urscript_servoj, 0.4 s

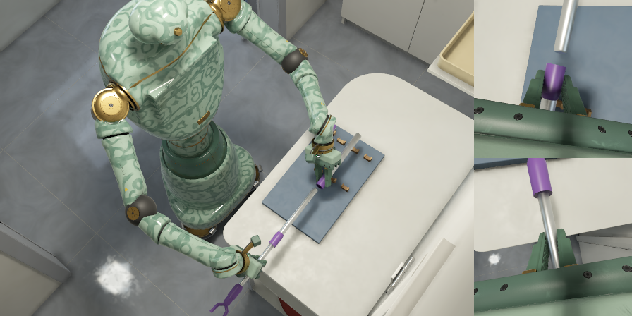R joints 63 32 -51 56 108 -89 121, 618 -246 923, 16 46 -87, 98 5 21, 15. L joints 50 20 -44 81 72 -83 149, 600 93 922, 38 -39 -84, -92 -5 -40, 27. Torso joints 369. Base. Camera 947 -492 2503, -35 26 -90, 74 67 -9
servoj([1.1078, 0.5661, -0.8933, 0.9856, 1.8811, -1.5508, 2.1193]) # right
rq_move(221) # right
servoj([0.8803, 0.3553, -0.7695, 1.4155, 1.2593, -1.4558, 2.6037]) # left
rq_move(193) # left
set_torso([0.369])
set_base([0.000, 0.000, 0.0000])

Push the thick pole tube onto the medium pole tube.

servoj([1.1072, 0.5674, -0.8929, 0.9882, 1.8822, -1.5509, 2.1204]) # right
rq_move(254) # right
servoj([0.8756, 0.3488, -0.7765, 1.4552, 1.2213, -1.4521, 2.6353]) # left
rq_move(255) # left
